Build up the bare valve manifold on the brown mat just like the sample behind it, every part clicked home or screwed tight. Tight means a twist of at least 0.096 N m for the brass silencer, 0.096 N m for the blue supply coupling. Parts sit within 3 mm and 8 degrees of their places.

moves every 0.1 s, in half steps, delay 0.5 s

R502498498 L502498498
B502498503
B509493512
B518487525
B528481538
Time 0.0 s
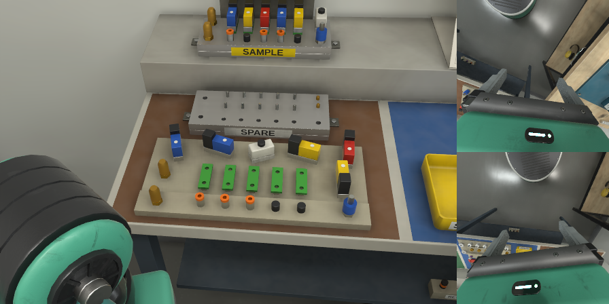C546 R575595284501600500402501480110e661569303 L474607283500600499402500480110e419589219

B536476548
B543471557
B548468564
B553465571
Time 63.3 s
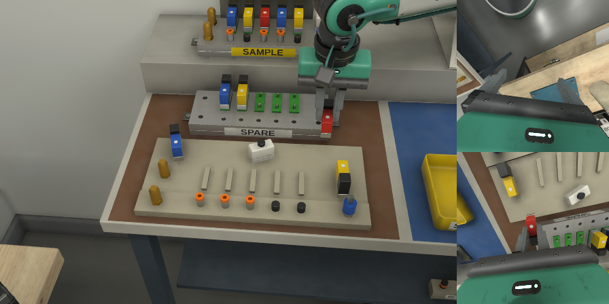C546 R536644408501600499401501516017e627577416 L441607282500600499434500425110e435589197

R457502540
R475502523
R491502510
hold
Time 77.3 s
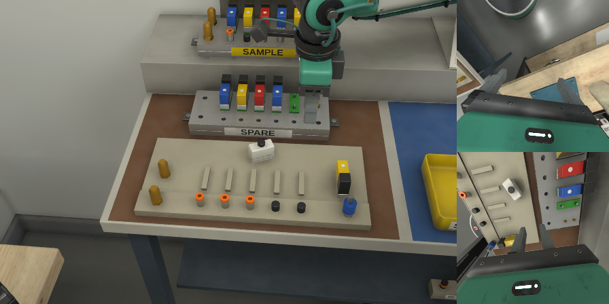C546 R531641404501600500521500598029e622578417 L441607282500600499434500425110e435590197

R525520450499588499500
R517528462500566500500
R511532475500542500500
R506520490500520500500
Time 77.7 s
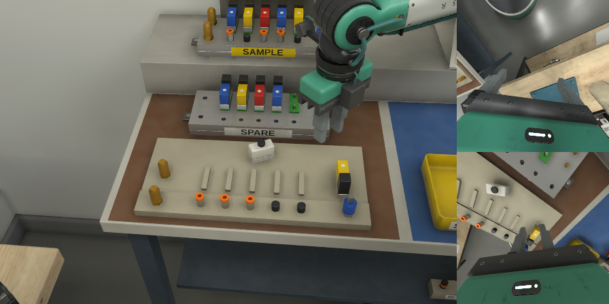C546 R537641391500600500585500552029e626579416 L441607282500600499434500425110e435590197

R503506497
R501498499
hold
R501500499
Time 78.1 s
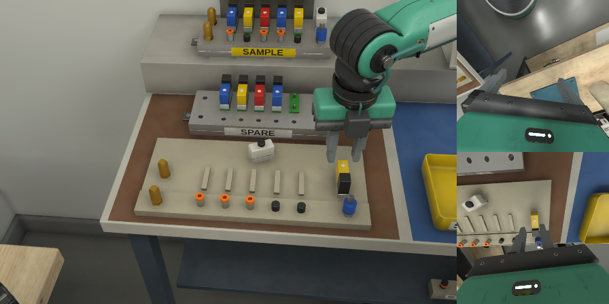C546 R541645382500600500600500498029e627582416 L441607282500600499434500425110e435590197

R504510498499500499500e493500499
R505522497e497502500
R504528498
R501530499
R501522499
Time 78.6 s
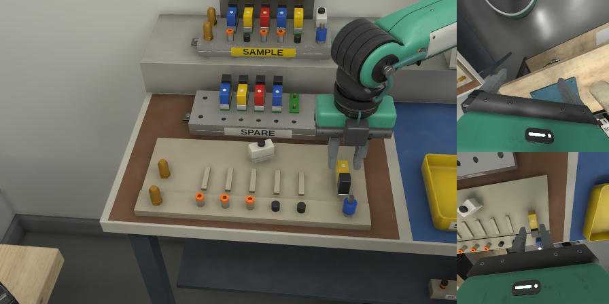C546 R541647381500600500600500492029e627583416 L441607282500600499434500425110e435590197

R501514499501500499471
hold
hold
hold
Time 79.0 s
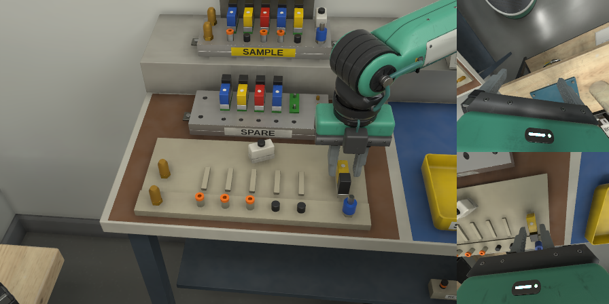C546 R542652381501600499600499492029e627584416 L441607282500600499434500425110e435589197

hold
R503494500
R503488500
R499480504500490503500
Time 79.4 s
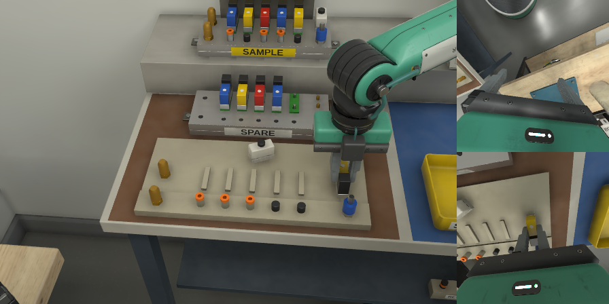C546 R542655381501600500600499492017e626586415 L441607282500600499434500425110e435589197

R496472510500476503500
R493468523500454500500
R489468536500436500500
R489472543500422500500
R487474548500412500500e493480502
R486480549500410500500e490482502
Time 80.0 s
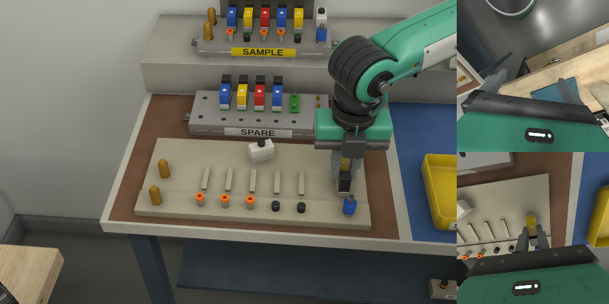C546 R542653381501600500600499495017e627585415 L441607282500600499434500425110e435589197

R485488548501410501500e493490502
R486494546501410501500e493492502
R486498549500408500500
R486498549500410500500
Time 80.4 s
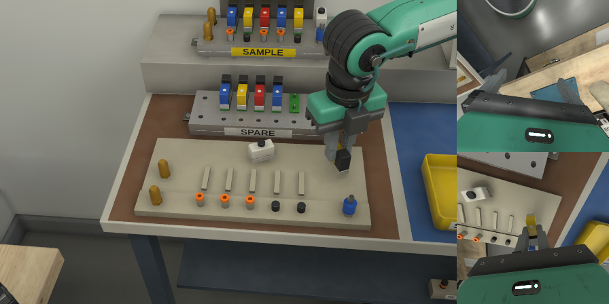C546 R540647388501600499592499538017e628582416 L441607282500600499434500425110e435589197

R487498548499410501500
R487498548500408503500
R486498549501408501500
R486498549501410501500e479492503
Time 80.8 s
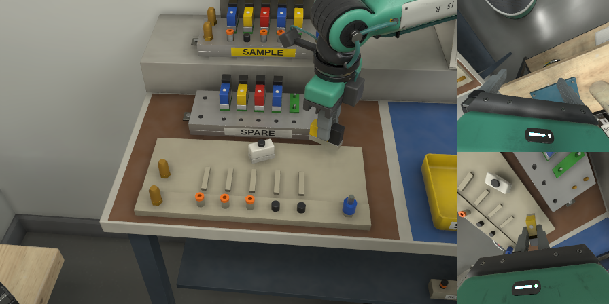C546 R536645399501600500548500588017e627579416 L441607282500600499434500425110e435589197

R486498549500408500500
R486496549500408500500
R486496546501410501500
R487498545501416501500
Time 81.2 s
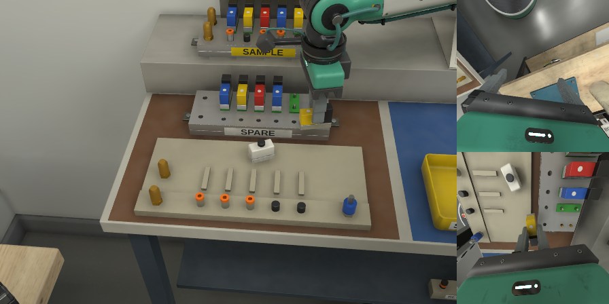C546 R533645409501600499483501599017e625579416 L441607282500600499434500425110e435589197

R490498539500426500500
R492498527500446500500
R495498517501466501500
R499498507501484501500
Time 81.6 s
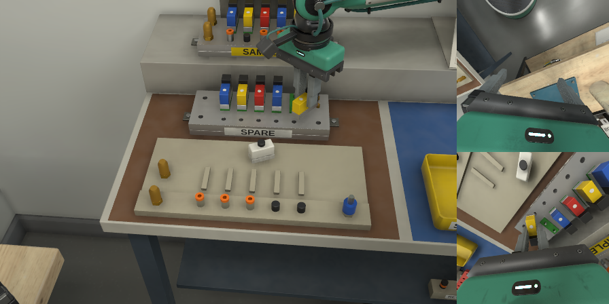C546 R529645420502600499425502566017e621578417 L441607282500600499434500425110e435590197

hold
hold
hold
R501502499500498500500
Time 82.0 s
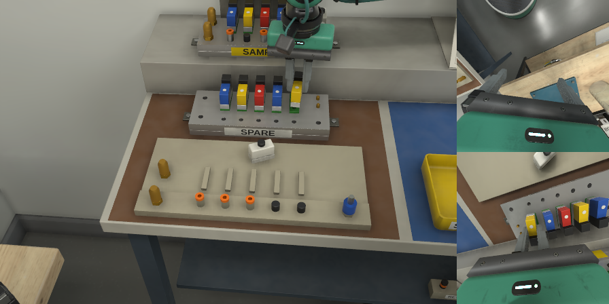C546 R527645429501600499402502519017e618578417 L441607282500600499434500425110e435590197

R501508499
R501512499
R501512499
R501512499
R500514497
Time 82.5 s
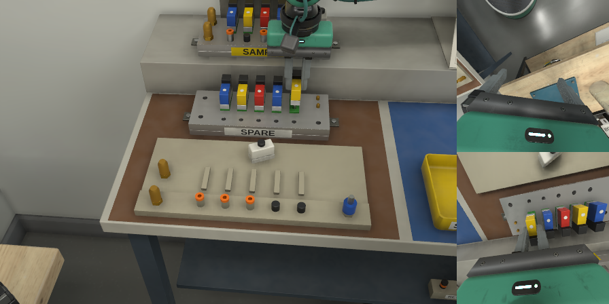C546 R527645430501600500401501512017e618578417 L441607282500600499434500425110e435590197

R501520499
R503522497
R503520497
hold
